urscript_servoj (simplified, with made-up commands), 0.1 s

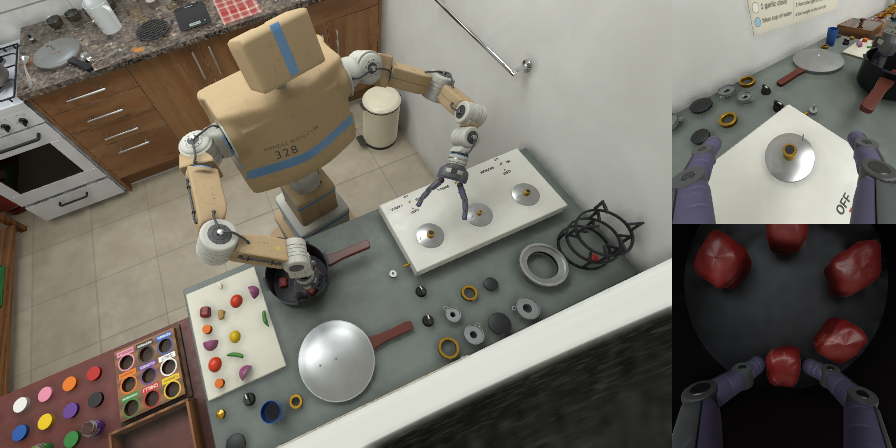R joints 91 20 -120 88 -60 1 56, 406 -211 825, 0 0 -100, -20 98 0, 38, tips 0 -28 146, 0 27 146. L joints 29 57 -19 100 -59 6 144, 473 272 985, 49 -69 -53, -82 -58 0, 126, tips 0 75 146, 0 -74 147. Torso joints 528. Base. Camera 798 -250 1970, -43 19 -88, 54 84 -8
right: servoj([1.5961, 0.3556, -2.0949, 1.5296, -1.0476, 0.0251, 0.9801])
right: rq_move(178)
right: set_thumb([0.000, -0.028, 0.146])
right: set_index([0.000, 0.027, 0.146])
left: servoj([0.5105, 0.9953, -0.3341, 1.7530, -1.0288, 0.1116, 2.5178])
left: rq_move(0)
left: set_thumb([0.000, 0.075, 0.146])
left: set_index([0.000, -0.074, 0.147])
set_torso([0.528])
set_base([0.000, 0.000, 0.0000])

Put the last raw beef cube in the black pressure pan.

right: servoj([1.6092, 0.3626, -2.0891, 1.5434, -1.0582, 0.0303, 0.9848])
right: rq_move(174)
right: set_thumb([0.000, -0.028, 0.145])
right: set_index([0.000, 0.028, 0.146])
